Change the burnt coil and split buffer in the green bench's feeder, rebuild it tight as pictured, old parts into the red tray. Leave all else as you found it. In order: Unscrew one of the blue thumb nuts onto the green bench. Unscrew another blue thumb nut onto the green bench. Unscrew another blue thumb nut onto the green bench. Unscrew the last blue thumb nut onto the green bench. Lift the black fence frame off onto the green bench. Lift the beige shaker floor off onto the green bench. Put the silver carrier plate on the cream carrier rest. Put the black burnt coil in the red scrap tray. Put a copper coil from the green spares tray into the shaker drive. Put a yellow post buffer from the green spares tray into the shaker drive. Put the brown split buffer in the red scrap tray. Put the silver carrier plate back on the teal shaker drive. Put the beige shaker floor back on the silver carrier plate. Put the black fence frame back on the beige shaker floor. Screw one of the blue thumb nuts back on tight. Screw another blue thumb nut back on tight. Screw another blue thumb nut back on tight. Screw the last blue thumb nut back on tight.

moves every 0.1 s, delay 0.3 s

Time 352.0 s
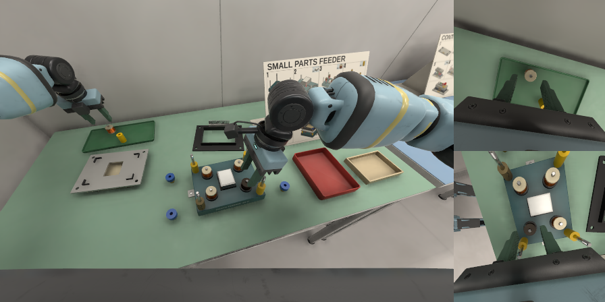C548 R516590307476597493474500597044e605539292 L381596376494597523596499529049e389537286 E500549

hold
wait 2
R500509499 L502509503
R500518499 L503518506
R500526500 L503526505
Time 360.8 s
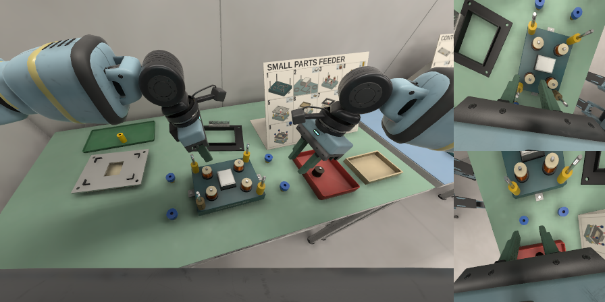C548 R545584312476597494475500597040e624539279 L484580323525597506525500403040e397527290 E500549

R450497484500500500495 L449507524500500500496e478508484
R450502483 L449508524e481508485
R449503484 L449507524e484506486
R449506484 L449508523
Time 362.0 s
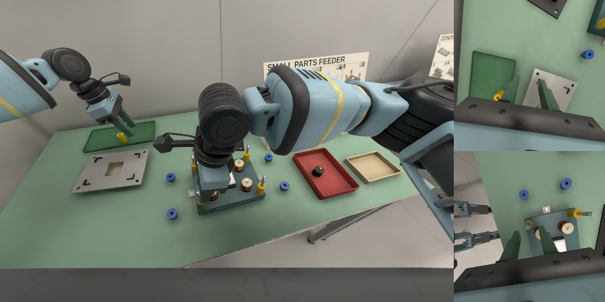C548 R486587293476597494475500597038e576536302 L419588354525597505525499403039e380536278 E500549

L480518510
L491512505
L498505502
hold
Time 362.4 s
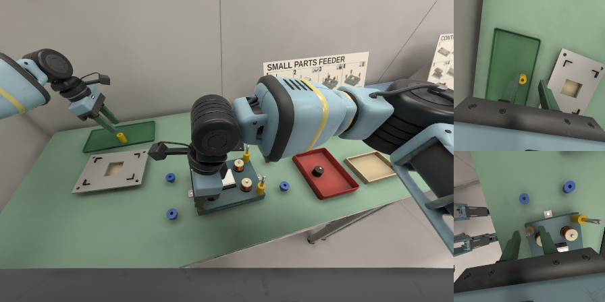C548 R484589292476597494475500597038e575536302 L401593362525597506525499403039e384538282 E500549

hold
hold
hold
R500509499 L501509502
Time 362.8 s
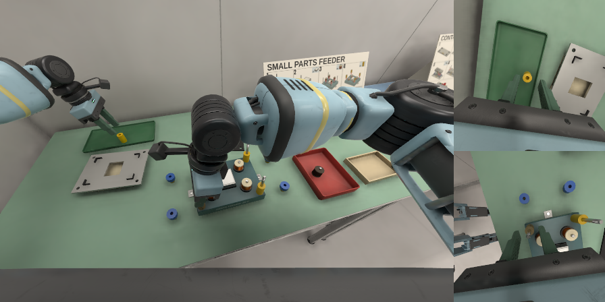C548 R484589292476597494475500597038e575536302 L400595363524597506525500403039e384539282 E500549

R501519498 L502518503
R501527499 L502527503
R500528500 L500527502
R500518500 L500518500
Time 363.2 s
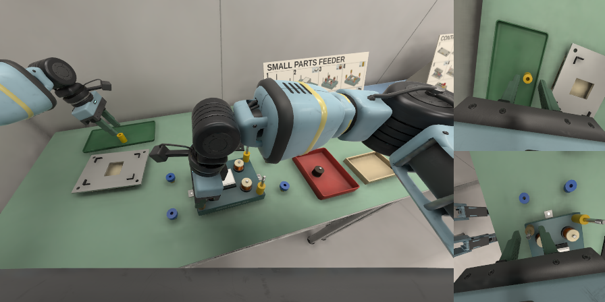C548 R484593292476597494475500597038e575539302 L400599363524597506525500403039e385541283 E500549

R500506499 L500506500
hold
R500500500500500500462 L500500500500500500461
hold
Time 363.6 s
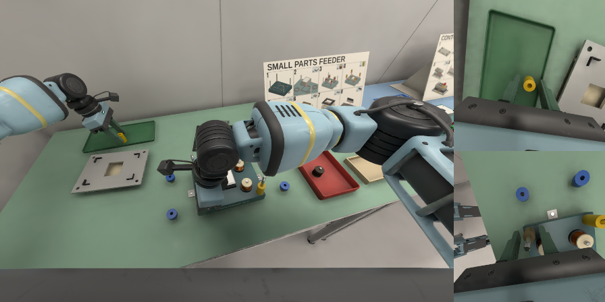C548 R484600292476597494475500597038e575543302 L400607363524597506525500403039e386544283 E500549

R500500500
hold
hold
hold
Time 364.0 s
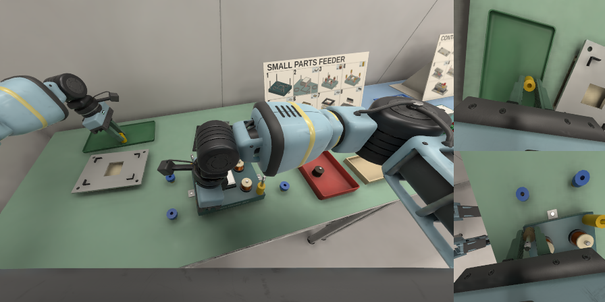C548 R484600292476597494475500597021e575543302 L400607364524597506525500403021e386544283 E500549

R500487500 L500491500
R500473500 L502482498
R500465500e500477500 L510476491e490485492
R500463499 L520477483
R500461499 L530481476
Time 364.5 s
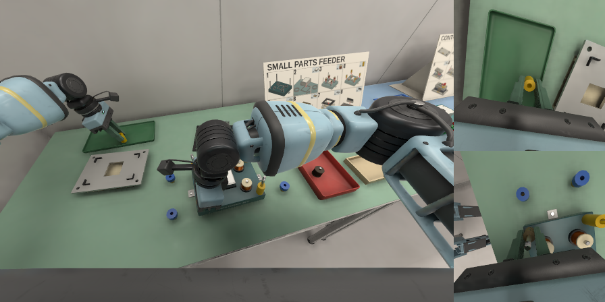C548 R484597292476597494475500597021e575540302 L401604363524597506525500403021e385543283 E500549

R502463500 L537486470
R513471504 L540488467
R527480509 L541487467e489492487
R540491513e539498492 L541488467e492491490
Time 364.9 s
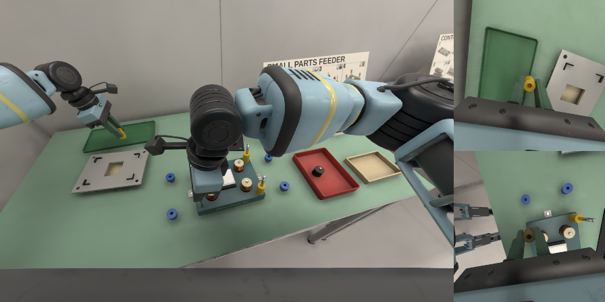C548 R484581292475597494475500597021e575531301 L410595355524597506525500403021e378538276 E500549

R548500516e546502488 L541488467
R551503517 L541488468
R551504517 L541488468
R551504516 L541489467
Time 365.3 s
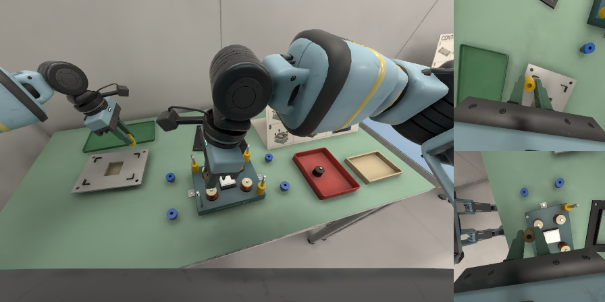C548 R497573296475597494475500597021e591530298 L427590341524597506525500403021e374534271 E500549

R550503516 L541487467
R551505516500500499500 L541488467
R550507517e536506475 L541488468500500500500
R550510517e532505474 L541488468e512487514
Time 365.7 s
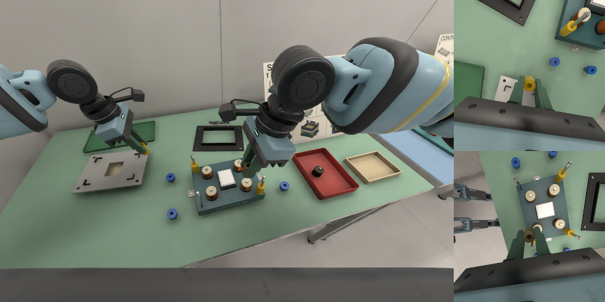C548 R519575303475597494475500597021e610534289 L445585327524597506525500403021e375532272 E500549

R549512516e529507474 L541488467e516485516
R549515515e527508474 L541488467e520487516
R549517516 L541489468e524486519
R548518516 L540489468e527484519
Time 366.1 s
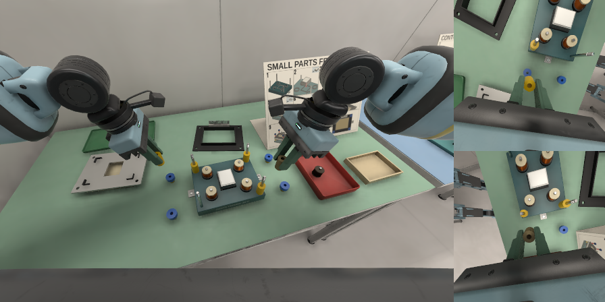C548 R541578310476597494475500597021e624537278 L462579312523597507526501403021e380527277 E500549

R548517516 L538491469e528486519
R548518516500500499500 L529501476e523493516
R548518516 L518510486e515498511
R547520515 L508511494e506502506
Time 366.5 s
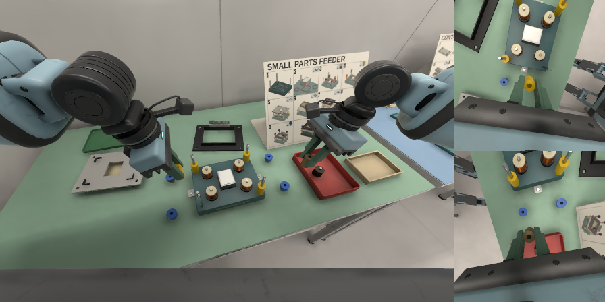C548 R561585317475597493475500597021e633540267 L479575298523597507525501403021e392521285 E500549

R543523514 L502508498
R530528510 L500504500
R517531506 L499502500
R507527502
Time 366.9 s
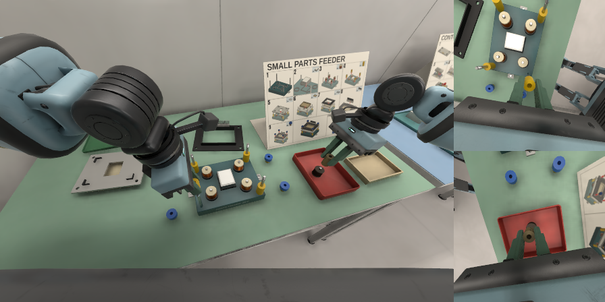C548 R582594323476597493475500597021e637543261 L486577292523597506525500403021e396521288 E500549

R502519500500500500514
R500509500500500500511
R499503500
hold
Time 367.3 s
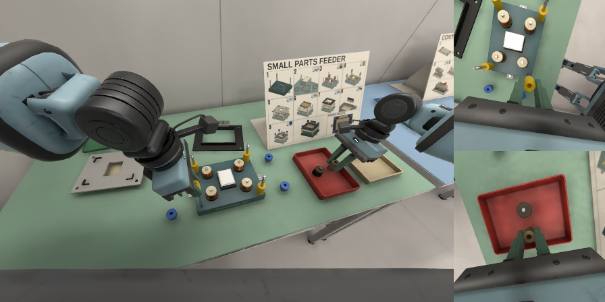C548 R589605326476597493475500597021e637547260 L486578292523597506525500403021e396521288 E500549

hold
hold
L501502500
L501504500
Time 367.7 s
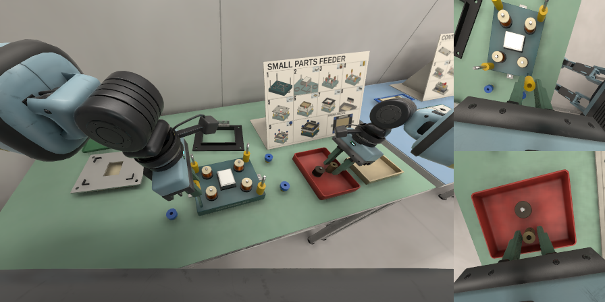C548 R588607326476597493475501597032e637547261 L486578292523597506525500403021e396521288 E500549

L501505500
L501505500
L501505500
L500505500
L500505500
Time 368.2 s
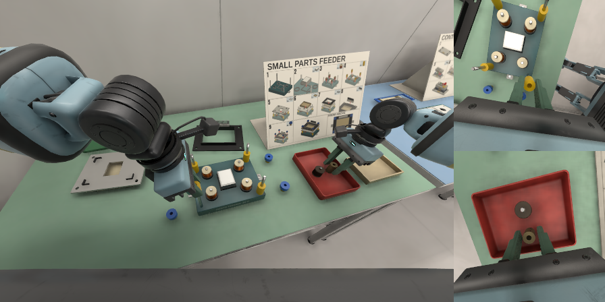C548 R588607326476597493475501597032e637547261 L486580292523597506525500403021e396522289 E500549

L500505500
L500504500
L500504500
L500505500
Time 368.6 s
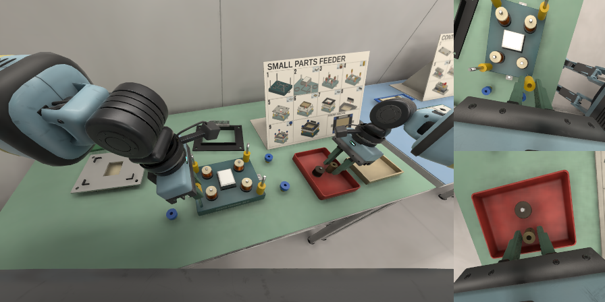C548 R588607326476597493475500597032e637547261 L486582292523597506525500403021e396523289 E500549

hold
hold
hold
L500512500
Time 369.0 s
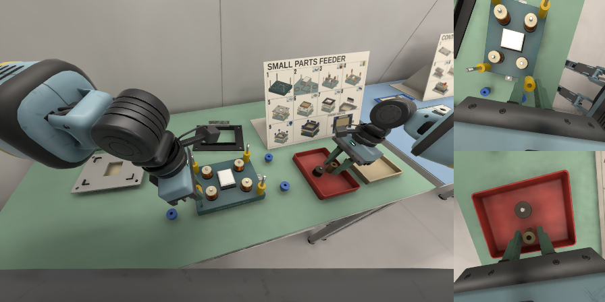C548 R588607326476597493475500597032e637547261 L486584292523597506525500403021e396524289 E500549

L500526500
L500533500
L500531501
L500524500e502511502
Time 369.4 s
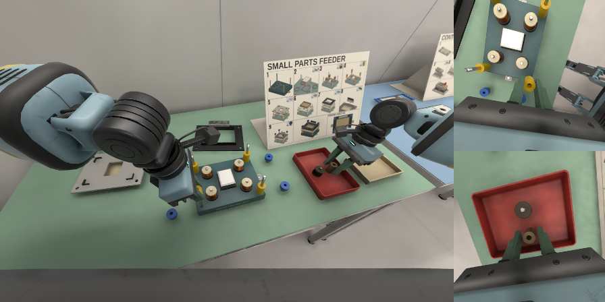C548 R588607326476597493475500597032e637547261 L486587292523597506525500403021e397527290 E500549

L500515500500500500514
L500507500500500500511
hold
hold
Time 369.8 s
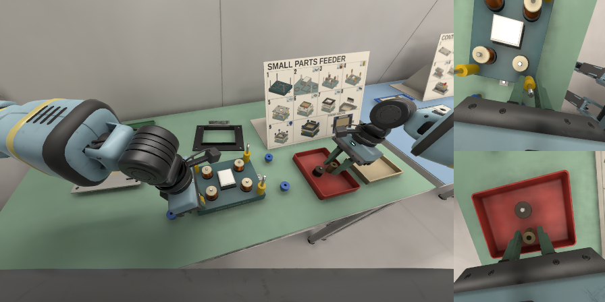C548 R588607326476597493475500597032e637547261 L486599292524597506525500403021e397533291 E500549

hold
hold
L500500500500500500507
hold
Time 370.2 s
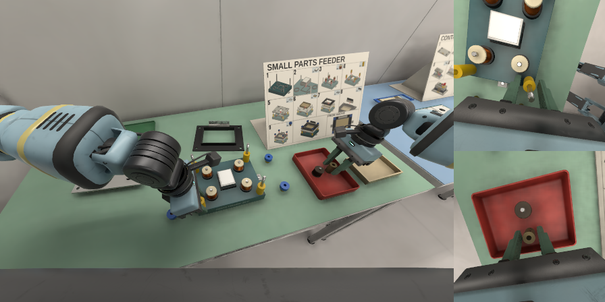C548 R588607326476597493475501597032e637547261 L486601292524597506525500403035e397534291 E500549

hold
R500483500 L500483500
R502468499501500499503 L500466500
R513468497501500498500 L498459500
R526480495501500496491 L494463501500500501505
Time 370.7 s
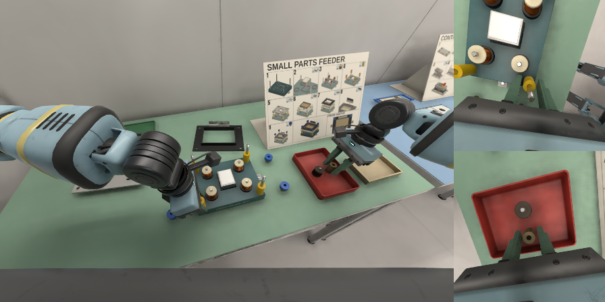C548 R588605326476597493475501597032e637546261 L486598292523597506525500403032e397533291 E500549

R540491493501500494500 L481472505e483484485
R548499491502500492488e511494478 L466484509499501503508
R551502490502500491500 L455497511498502504500
R550501491502500491500 L452506513498502505506
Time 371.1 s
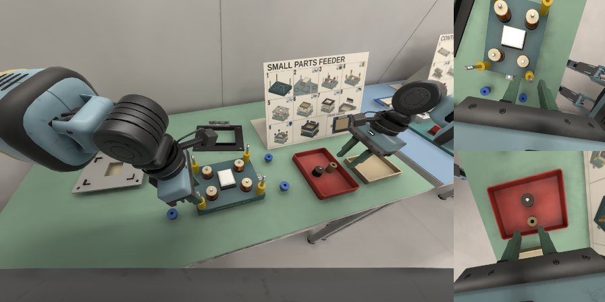C548 R599595324481598495475500597026e640543255 L482583293523597506525500403037e393524287 E500549

R550505491502500491500 L450513513499502505500
R547506492502500491500 L450513513499502505506
R534511494501500494500 L450512513499502505500
R519514497501500497500 L451511513499502505506e479508474
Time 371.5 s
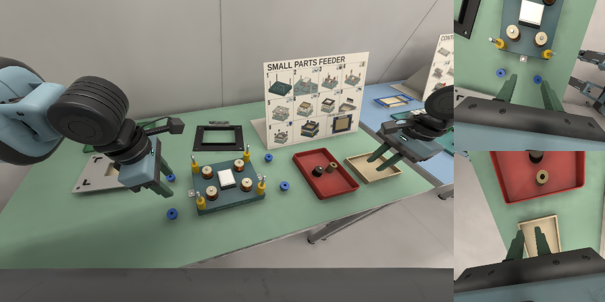C548 R620596320494600499475500597023e644542246 L463584299517599504522500403050e379527276 E500549

R508511499 L451512513499502505500e482506475
L450512514499502505500e484506476
R500501500 L450511513499502505500
L451512513499502505500
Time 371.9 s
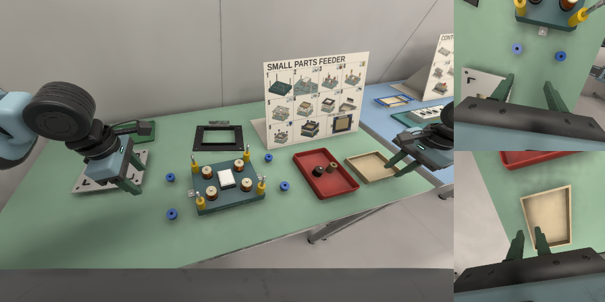C548 R630601318500600500475500597023e645542242 L441589304510599502519500402062e369531264 E500549

L452513513500502505500
L455515512500502505504
L468516508500501504500
L483517505
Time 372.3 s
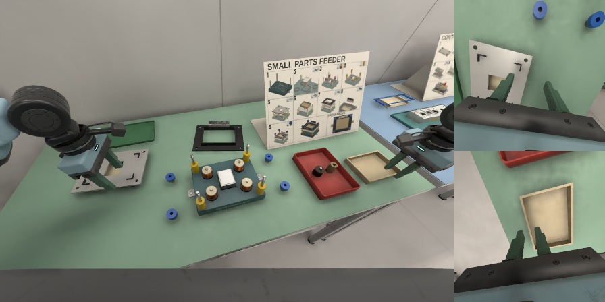C548 R631601318500600500475500597023e645542242 L420594310504600500516500401062e364535255 E500549

L493512503500500501497
hold
L500501500
hold
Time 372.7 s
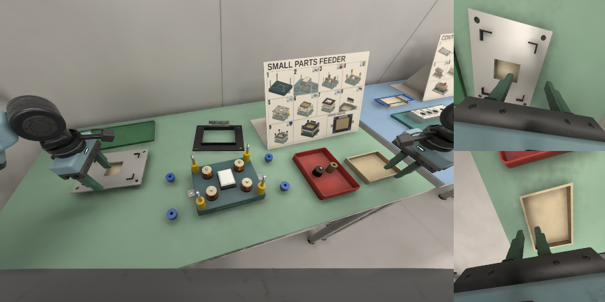C548 R630601318500600500475500597023e645542242 L411601313500600500515500401063e363537253 E500549

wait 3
R500509499500499500500 L501509500
R501517499 L500517500e501502502
R501521499 L500520500e501503502
R500518500 L500517501e500502501
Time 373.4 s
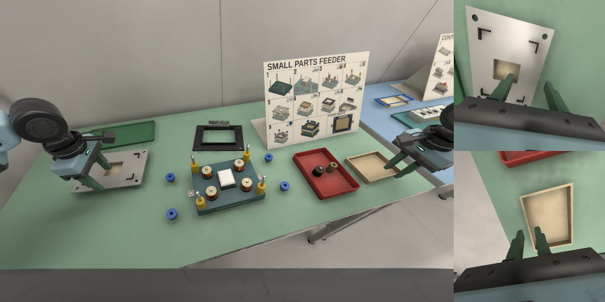C548 R630601318500600500475500597023e645543242 L411601313500600500515500401063e363537253 E500549

R500512500 L500512500
R500504500500500499500
hold
R500500500500500500477 L500499500500500500460
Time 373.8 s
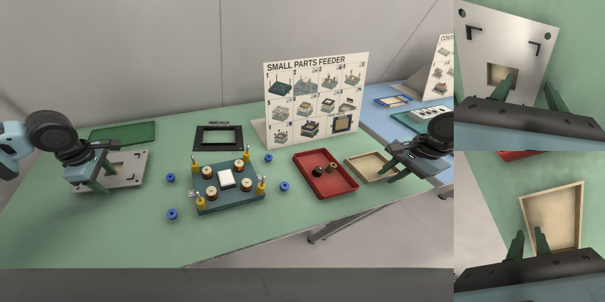C548 R631610318500600500474500597023e645544242 L411610313500600500515500401063e363539254 E500549

L500500500500500500460
L500500500500500500460
L500500500500500500490
L500500500500500500490
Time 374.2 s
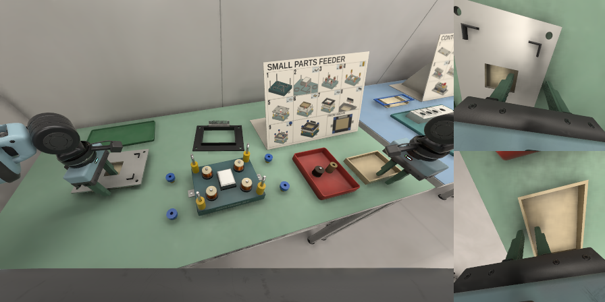C548 R631610318500600500474500597013e645544242 L411610313500600500515500401049e363539254 E500549

L500500500500500500490
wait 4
L500492500
L502483500
L510474500
L521469498
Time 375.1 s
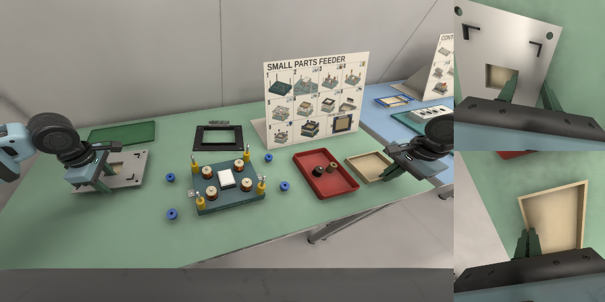C548 R631610318500600500474500597003e645544242 L411609313500600499515499401047e363539254 E500549

L534469496501499500500
L543472495501498500500e512487522
Re500498501 L547475494e516485526
L548475494501499500500e519486528
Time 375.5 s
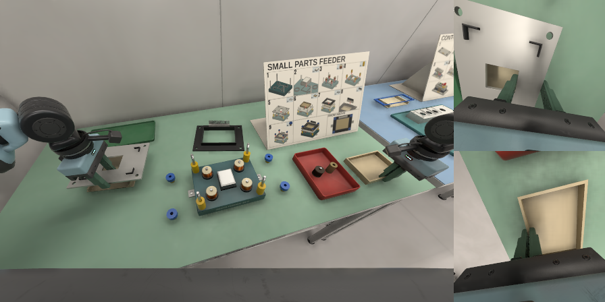C548 R631610318500600500474500597003e645544242 L419597312500600500516500401047e365535257 E500549

L549476494501499500500e522484529
L549480493500498500500e525485530
L550482494e530484531
L551487494501499499500e533485530
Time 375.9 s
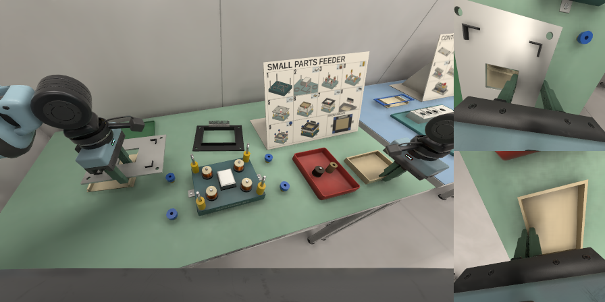C548 R631610318500600500474500597003e645544243 L440587309500600500518500402047e373529270 E500549

L552491494501498499500
L553493494
L553496493500499500500
L553496493501499500500e546490525
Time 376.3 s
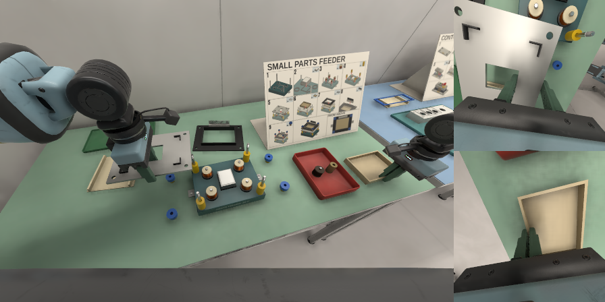C548 R631610318500600500474500597003e645544243 L461582306500600500521500402047e388523283 E500549

L553496494501498500500e548491522
L552496493501498500500e549491518
L552497493501498499500e549495515
L549499494e545496511
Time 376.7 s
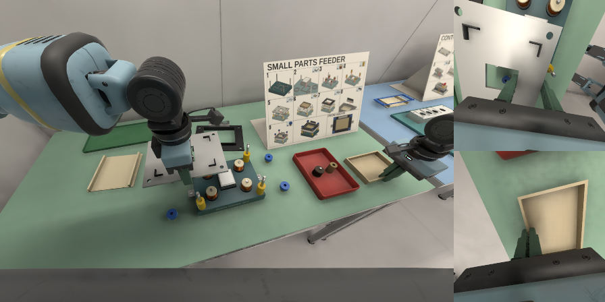C548 R631610318500600500474500597003e645544242 L484580303500600499523500403047e408520294 E500549

L536507495501499500500e536501508
L521512498e522505505
L508510499e509506503
L501503500e503499500
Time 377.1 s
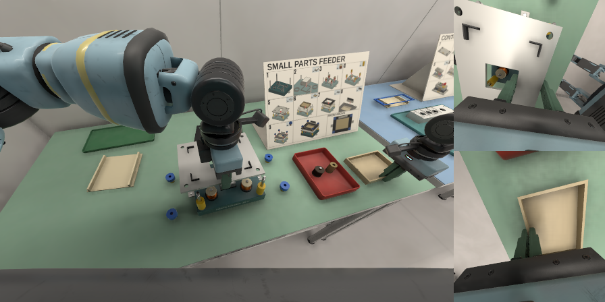C548 R631610318500600500474500597003e645544243 L504581300500600500525500403047e427519299 E500549

hold
L500499501
hold
L500499500
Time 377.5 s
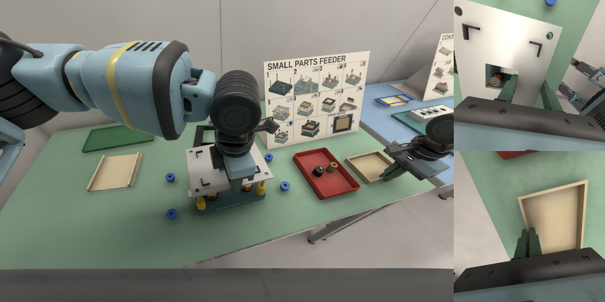C548 R631610318500600500474500597003e645544242 L506584300500600500526500403047e429520300 E500549

hold
L499501500
L499503500
L499504500
L500504500
